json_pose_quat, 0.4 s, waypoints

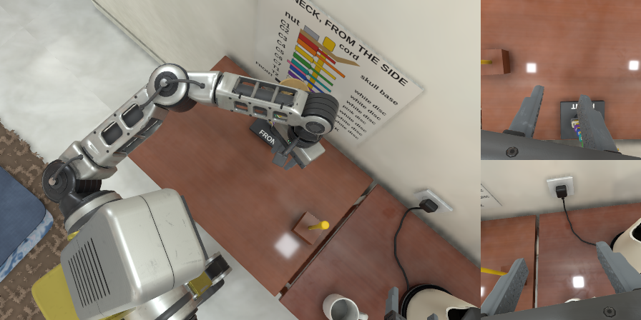R 451 -415 357, 65 20 -73, 30 -96 0, 80. L 454 -5 310, -26 1 -96, 3 100 0, 40. Base. Camera 253 -97 1117, 14 18 -97, 79 -61 0
{"right": {"position": [0.451, -0.415, 0.357], "rotation": [0.055, -0.921, -0.139, -0.361], "gripper": 0.080}, "left": {"position": [0.454, -0.005, 0.310], "rotation": [0.134, -0.015, -0.991, -0.001], "gripper": 0.040}, "base": [0.000, 0.000, 0.000]}

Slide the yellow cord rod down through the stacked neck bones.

{"right": {"position": [0.451, -0.415, 0.356]}, "left": {"position": [0.432, -0.055, 0.311], "rotation": [0.221, 0.188, -0.956, 0.046]}}
